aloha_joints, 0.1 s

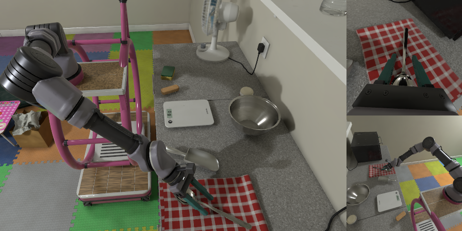R joints -13 72 42 85 27 -16 113, 819 472 28, 39 67 -63, 87 -50 0, 44. Camera 1140 337 762, -71 6 -70, 8 100 0
[-0.222, 1.254, 0.739, 1.487, 0.464, -0.286, 1.978, 0.55]

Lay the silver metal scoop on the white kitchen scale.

[-0.217, 1.243, 0.741, 1.501, 0.467, -0.290, 1.980, 0.55]
